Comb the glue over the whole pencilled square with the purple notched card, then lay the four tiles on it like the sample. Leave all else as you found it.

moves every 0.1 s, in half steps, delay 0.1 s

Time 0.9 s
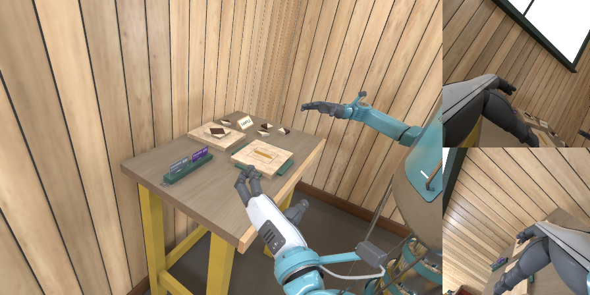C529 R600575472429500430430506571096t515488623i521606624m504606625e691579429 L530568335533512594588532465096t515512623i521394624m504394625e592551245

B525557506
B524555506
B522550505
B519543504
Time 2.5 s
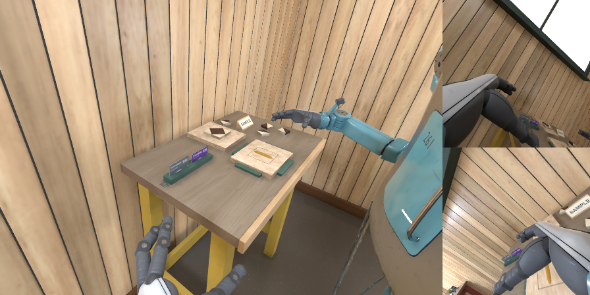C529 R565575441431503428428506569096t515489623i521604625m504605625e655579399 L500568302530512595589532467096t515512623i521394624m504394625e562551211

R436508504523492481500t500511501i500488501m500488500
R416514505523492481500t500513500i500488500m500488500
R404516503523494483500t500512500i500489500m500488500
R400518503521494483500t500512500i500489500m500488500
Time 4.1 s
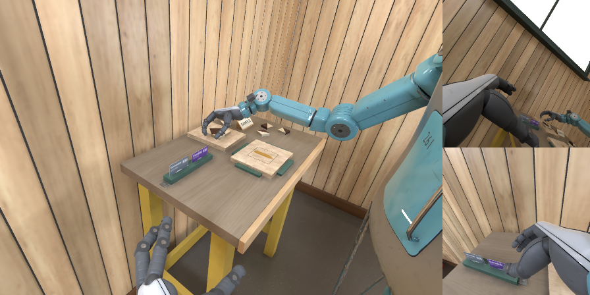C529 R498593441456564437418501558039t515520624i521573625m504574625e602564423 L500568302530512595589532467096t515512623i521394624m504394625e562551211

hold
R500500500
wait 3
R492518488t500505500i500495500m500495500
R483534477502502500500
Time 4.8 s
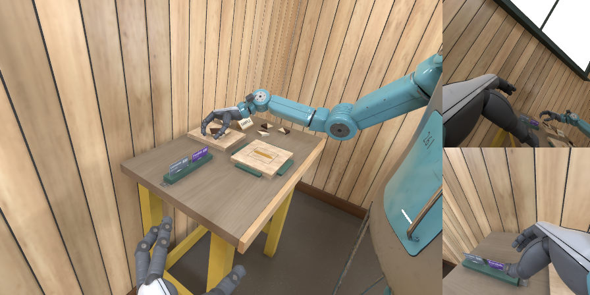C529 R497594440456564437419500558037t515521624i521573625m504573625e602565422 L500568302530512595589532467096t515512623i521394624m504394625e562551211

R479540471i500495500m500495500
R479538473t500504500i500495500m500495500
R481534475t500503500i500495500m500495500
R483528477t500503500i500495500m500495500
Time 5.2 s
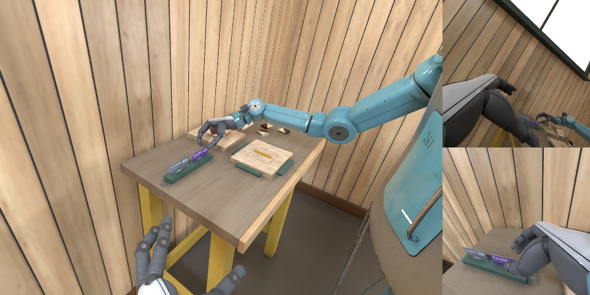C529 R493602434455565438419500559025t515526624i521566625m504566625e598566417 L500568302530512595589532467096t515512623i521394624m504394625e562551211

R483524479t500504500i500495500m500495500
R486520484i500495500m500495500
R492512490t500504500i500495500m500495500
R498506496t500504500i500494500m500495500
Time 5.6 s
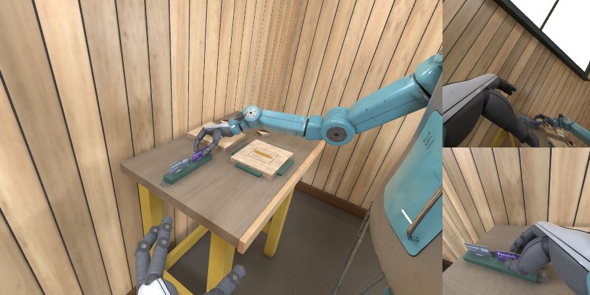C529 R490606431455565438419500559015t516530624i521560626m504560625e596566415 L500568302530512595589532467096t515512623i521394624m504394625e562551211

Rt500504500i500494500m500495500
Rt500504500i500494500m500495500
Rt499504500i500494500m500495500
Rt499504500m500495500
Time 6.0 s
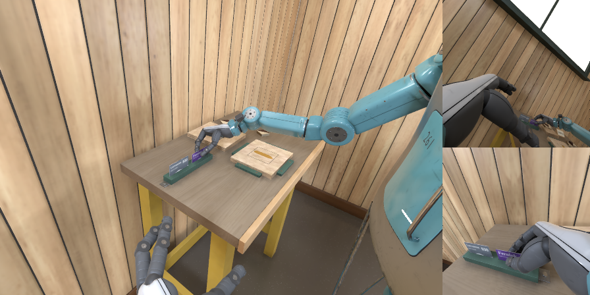C529 R490606430455565438419500559004t516535624i521553626m504554625e596566415 L500568302530512595589532467096t515512623i521394624m504394625e562551211

Rt500504500
Rt500505500
Rt500502500i500498499
Rt501505498i499493497m500497498
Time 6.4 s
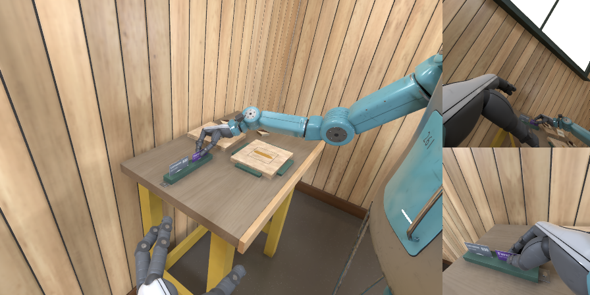C529 R490606431455565438419500559000t515538625i521551626m504552626e596566415 L500568302530512595589532467096t515512623i521394624m504394625e562551211

Rt501511496i499490496m500495497
Rt502515494i499489496m500494497
hold
R500490500
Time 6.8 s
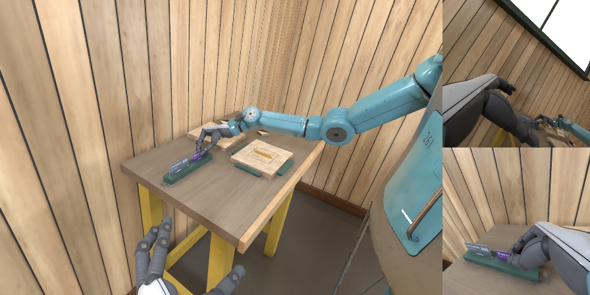C529 R490606431455565438419500559000t515538624i521549625m504550625e596566415 L500568302530512595589532467096t515512623i521394624m504394625e562551211

R500474500
R504468500500508500500
R508476500500520500500
R514484498500530500500
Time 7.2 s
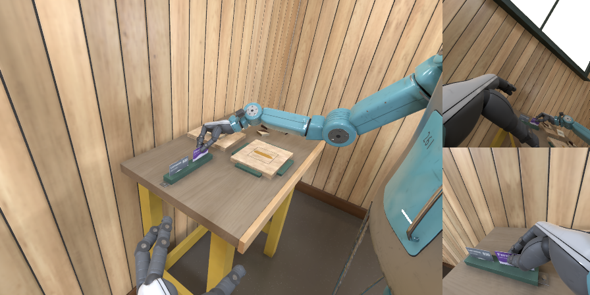C529 R491601431452565442423500564000t515538624i522548625m504550625e599568415 L500568302530512595589532467096t515512623i521394624m504394625e562551211

R520486497500536502500
R528488499498538502500
R532490503498538500500e539534459
R536492503500538500500e541528467
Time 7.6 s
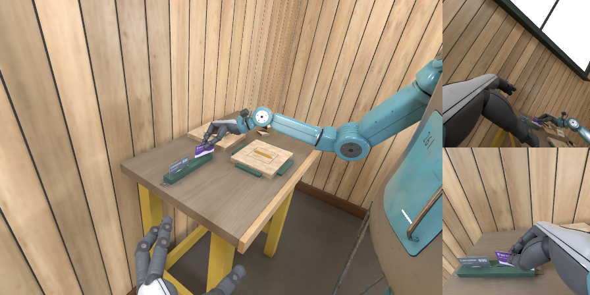C529 R496599431437565456443500582000t515538624i522548625m504550625e608576406 L500568302530512595589532467096t515512623i521394624m504394625e562551211

R540492503500538500500e541524469
R544492503500540500500e539520467
R548494504500540500500e535518467
R550496504500538500500t501516494e535516469
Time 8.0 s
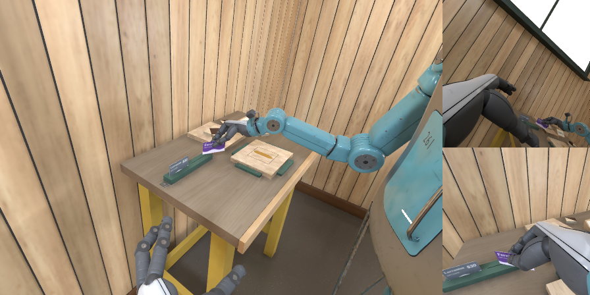C529 R505597433428565476468500595000t515538624i522548625m504550625e616581399 L500568302530512595589532467096t515512623i521394624m504394625e562551211

R552496504500538500500e533514473
R552496504500538500500e531510477
R554498506500540500500e527508483
R554498506500540500500e526504489
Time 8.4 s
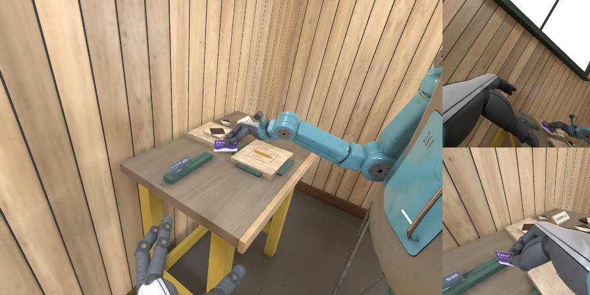C529 R516596435424564497496500600000t515538624i522548625m504550625e623583395 L500568302530512595589532467096t515512623i521394624m504394625e562551211

R554498506500538500500e524502495
R554500504500538500500e518502501
R552502504500538498500e514500508
R548502504500538498500e506498512
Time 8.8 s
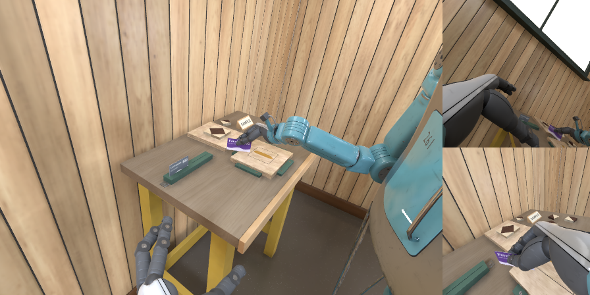C529 R528596437426565518524500597000t515538624i522548625m504550625e628583395 L500568302530512595589532467096t515512623i521394624m504394625e562551211

R546502505500538500500e500496514
R544504505500540500500e495496516
R542502505500540500500e488496512
R536504505500538500500e482500495
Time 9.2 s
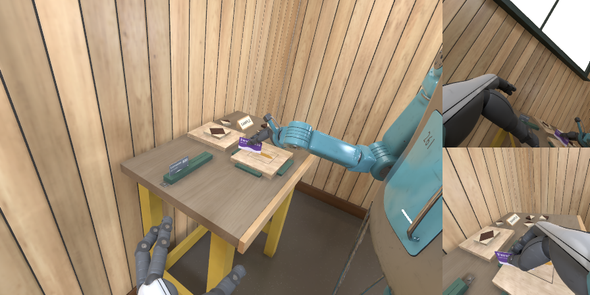C529 R538596438434564539551500586000t515538624i522548625m504550625e627583397 L500568302530512595589532467096t515512623i521394624m504394625e562551211

R532506503500538498500e475504479
R528506501498534498500
R524506501498526500500
R518506501500516500500
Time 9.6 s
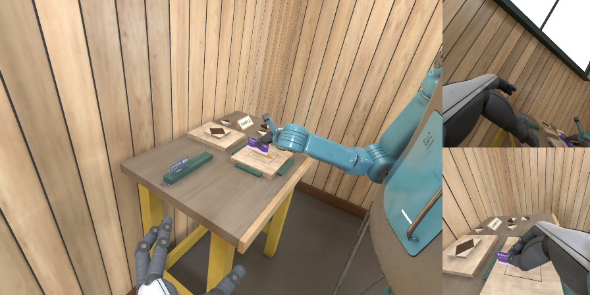C529 R544597439445565553570500572000t515538624i522548625m504550625e623583393 L499568302530512595589532467096t515512623i521394624m504394625e562551211

R510504502
hold
hold
hold
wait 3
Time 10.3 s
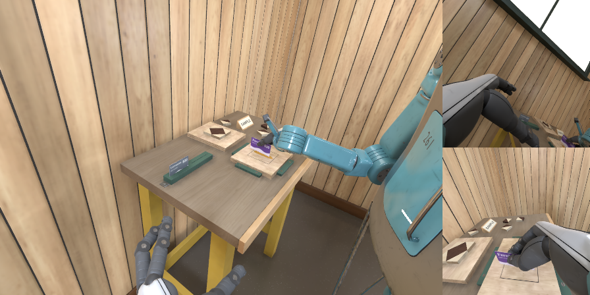C529 R546598440447565555572500570000t515538624i522548625m504550625e623583392 L500568302530512595589532467096t515512623i521394624m504394625e562551211

R502514502500512500500
R504528502500522500500
R502532500500518500500
R502528502
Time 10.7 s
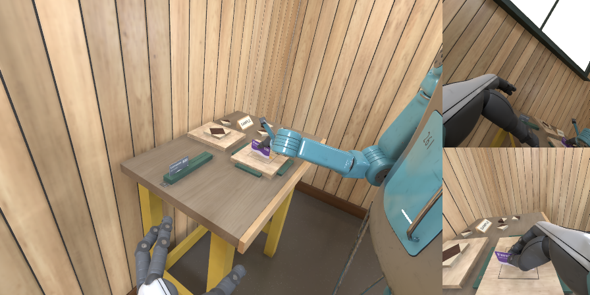C529 R546602440453565560578500562000t515538624i522548625m504550625e620583390 L499568302530512595589532467096t515512623i521394624m504394625e562551211

R510516512
R523508521
R531506529
R535504535e537500523
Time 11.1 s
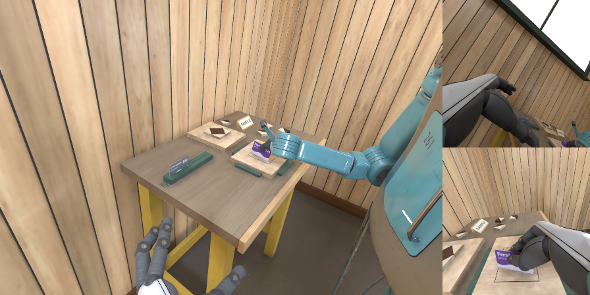C529 R549604443453564560579500562000t516538624i522549625m504548624e622584390 L500568302530512595589532467096t515512623i521394624m504394625e562551211

R537504537i498489495m501499499e537498525
R539504537e537498523
R533502531
R527500525500498498500
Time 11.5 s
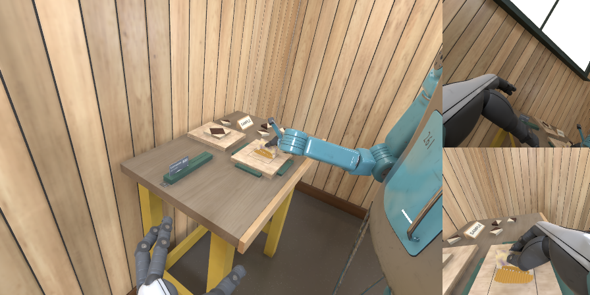C529 R557604451453564560579500562000t516539624i521550626m505548624e630583396 L500568302530512595589532467096t515512623i521394624m504394625e562551211

R517484517500492498500
R510472510500486500500
R504476510500478500500
R504492514500470500500
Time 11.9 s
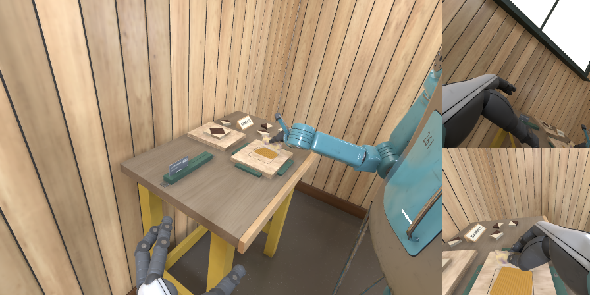C529 R560600454447565555572500569000t515539624i521549625m505550625e637582399 L500568302530512595589532467096t515512623i521394624m504394625e562551211

R505502518502466500500
R505508516502468500500e559480536
R502516508500480500500
R500524498
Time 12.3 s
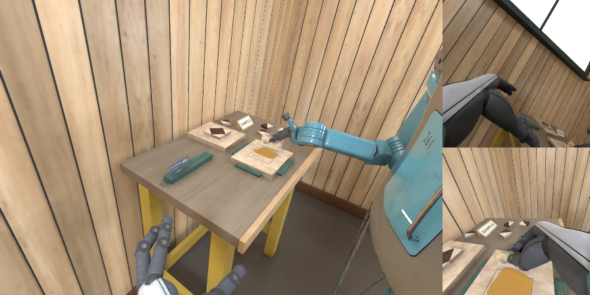C529 R560602456437565543556499583000t515539624i521549625m505550625e647579405 L500568303530512595589532467096t515512623i521394624m504394625e562551211

R491520484
R485508472
R481506463
R477506457t500514494i499491496m500493497
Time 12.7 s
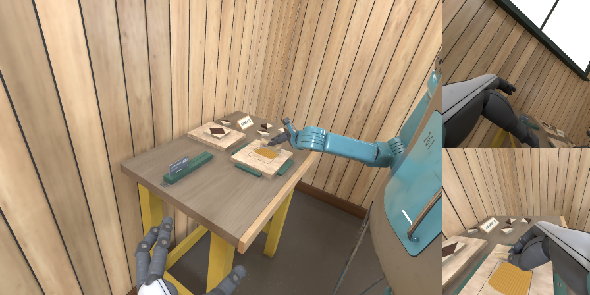C529 R558604451437564543556499583000t514539624i521548625m505554626e645581402 L500568302530512595589532467096t515512623i521394624m504394625e562551211

R475504455e477508481
R474504453e477508483
R474504453t503516495i499494498m500490496
R475504455
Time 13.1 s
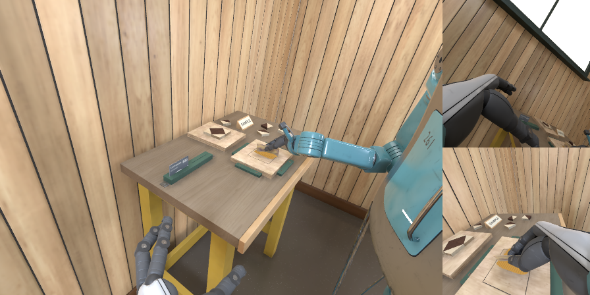C529 R553604442437564544556499583000t513538624i520547624m505554626e640582398 L500568303530512595589532467096t515512623i521394624m504394625e562551211

R477504459
R481502465498498500500
R489488478498492500500
R496474490498486500500
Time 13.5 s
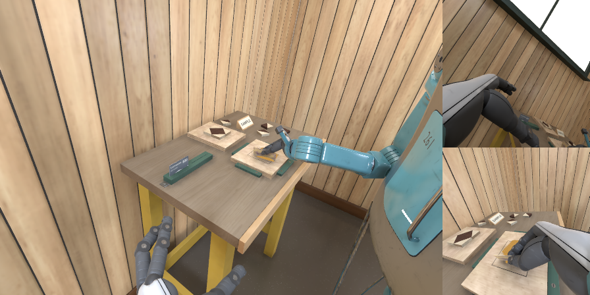C529 R549603435436565542554499584000t513538624i520548625m504551626e638584394 L500568302530512595589532467096t515512623i521394624m504394625e562551211

R498478494500476502500
R498490488500468502500t503516494i500492497m500495497e543486537
R499498484500464500500
R497500484500462500500
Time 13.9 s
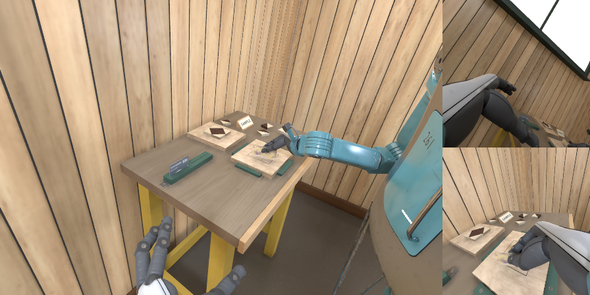C529 R548600433430564530539500592000t514538624i520548625m504550625e643582398 L500568302530512595589532467096t515512623i521394624m504394625e562551211

R497502484500462500500
R497504484500464500500
R500504490500478500500
R500502496
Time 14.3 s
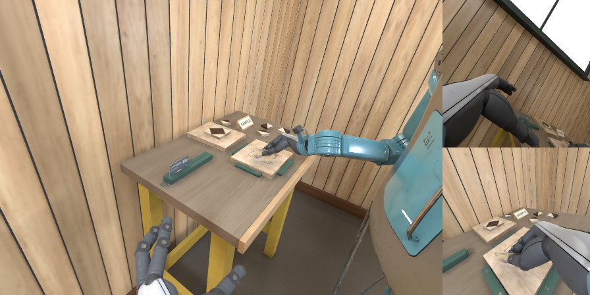C529 R548601429424565510513499599000t514538624i521548625m504551625e653577407 L500568303530512595589532467096t515512623i521394624m504394625e562551211

hold
hold
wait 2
R500514502
R500524504e500498504
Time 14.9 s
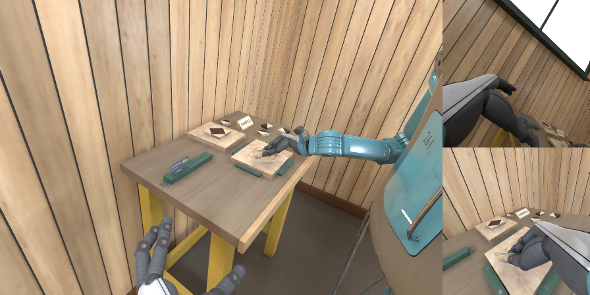C529 R548601429424564510513499599000t514538624i521548625m504551625e653577407 L500568302530512595589532467096t515512623i521394624m504394625e562551211

R501520518
R501508534
R501506544
R500506552
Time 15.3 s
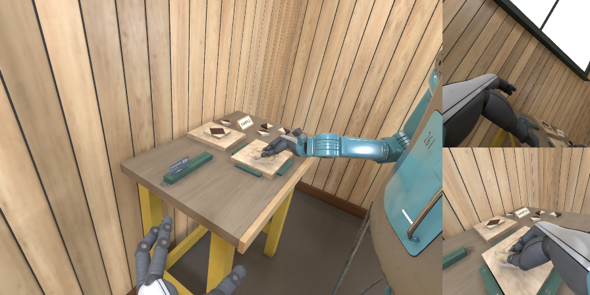C529 R548604433424564510512500599000t516538624i521550625m504549624e654575411 L500568302530512595589532467096t515512623i521394624m504394625e562551211

R502504556i499489496m501498500
R502504556e503482534
R502504556
R502502558
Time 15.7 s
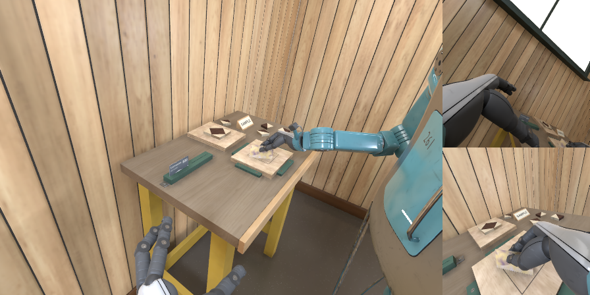C529 R548604444424564510512500599000t517538624i522550626m505548625e654572417 L500568302530512595589532467096t515512623i521394624m504394625e562551211

R502502556
R502502554
R502502548t499516493i497488495m499499499
R501500542
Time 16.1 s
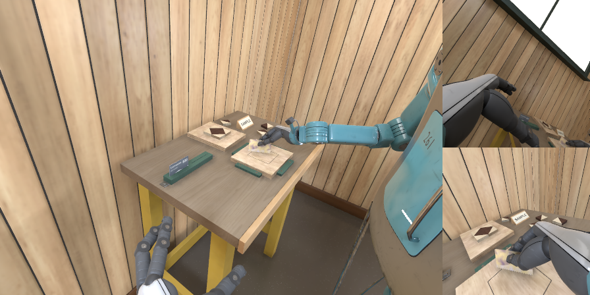C529 R548604455424564510512500599000t517538624i522550626m505548625e654569422 L500568302530512595589532467096t515512623i521394624m504394625e562551211

R501486524500506500500e494492514
R502474508500514500500
R510476496500526500500
R520488493500536500500t501515495i501489496m501496498
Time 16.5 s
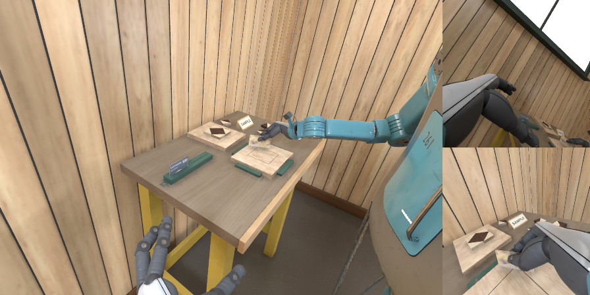C529 R549601460425564515519500598000t515539623i519550625m504550625e652570422 L500568303530512595589532467096t515512623i521394624m504394625e562551211

R524498491500540500500
R524500491502540500500e471530459
R524502491500540500500
R524502493500540500500
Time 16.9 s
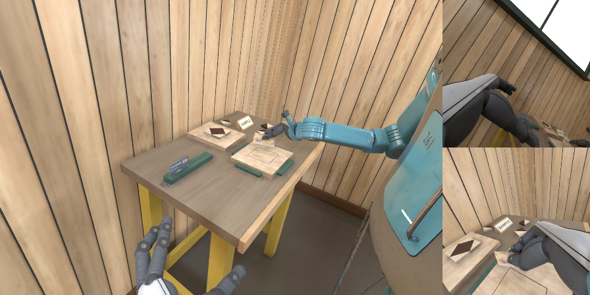C529 R554600459432564536546500589000t515538624i522548625m504550625e646576412 L500568302530512595589532467096t515512623i521394624m504394625e562551211

R524504491500540498500
R520506493500536498500
R512518496500522500500
R502526496
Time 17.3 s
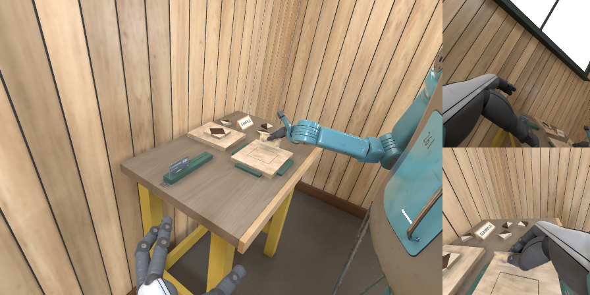C529 R559601458444565552568500573000t515538624i522548625m504550625e639580405 L500568302530512595589532467096t515512623i521394624m504394625e562551211

R492520486500502500500e490504494
R483508477
R475506467
R471504463i499494497m500492496
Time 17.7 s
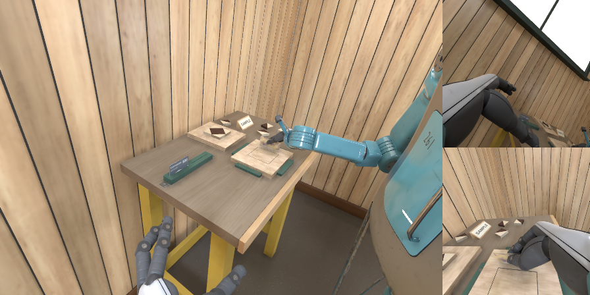C529 R557604455445564554570500572000t514538624i521547624m504553626e636582403 L500568302530512595589532467096t515512623i521394624m504394625e562551211

R467504459
R467504459
R467504459
R469504461i499496499e472502485
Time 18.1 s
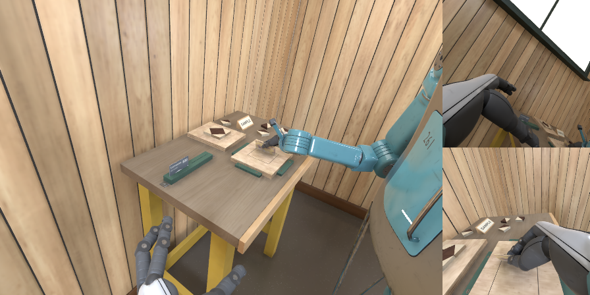C529 R551604447445564554570499572000t513537624i521546624m503553626e630583398 L500568302530512595589532467096t515512623i521394624m504394625e562551211

R469504459
R469504459t503517493
R471506463
R475502471
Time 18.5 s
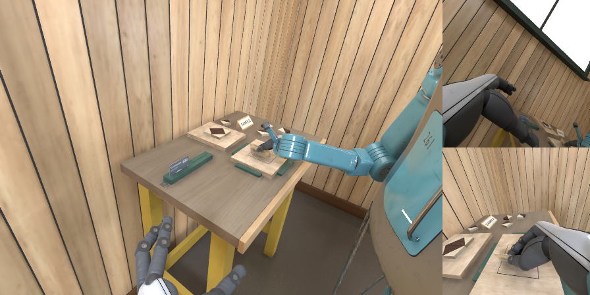C529 R545604439445564554570499572000t514538624i521548625m503553626e624583394 L500568302530512595589532467096t515512623i521394624m504394625e562551211

R485488482
R494476492
R498478500i499491496
hold
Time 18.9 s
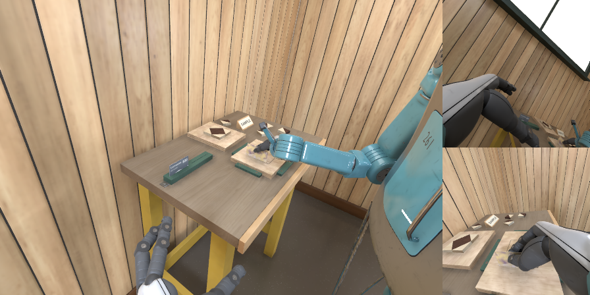C529 R542601435445565553569500572000t515539623i521550625m503550625e622583393 L500568302530512595589532467096t515512623i521394624m504394625e562551211

hold
R500500500
hold
R498496500500492498500
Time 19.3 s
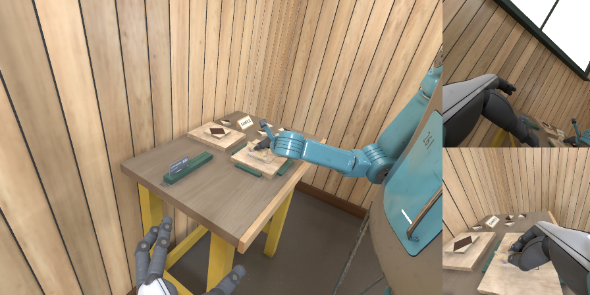C529 R542600436445565553569500572000t515539623i522549625m503550625e622583393 L500568302530512595589532467096t515512623i521394624m504394625e562551211

R494490502498478498500
R488486502498468496500e531496535
R484486501498464496500e529492541
R476488501498462496500e523492541
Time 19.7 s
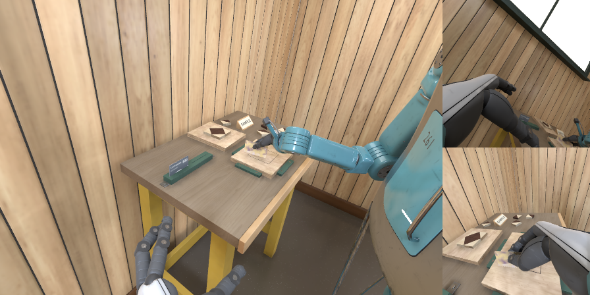C529 R540598436438566543556499583000t515539623i522549625m503550625e625583397 L500568302530512595589532467096t515512623i521394624m504394625e562551211

R468488501498460496500e515490540
R462488501500462496500e507488540
R458488499500462496500
R454492497498462496500
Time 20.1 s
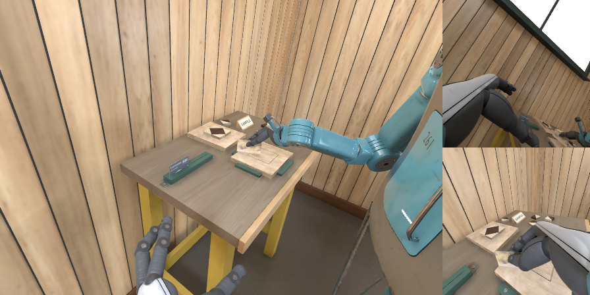C529 R532596435431569521528499596000t515539623i522549625m503550625e628580407 L500568302530512595589532467096t515512623i521394624m504394625e562551211

R450492500498462496500
R446494500500460496500
R444494500500460496500
R444496498500462494500
